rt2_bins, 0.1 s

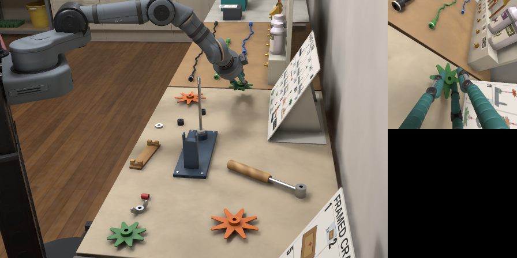R 817 110 76, 56 52 -65, 47 44 76, 34. Base. Camera 43 -1511 792, 29 84 -46, 94 -35 -4

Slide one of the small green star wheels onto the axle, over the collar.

0 119 117 138 127 128 126 194 128 128 128
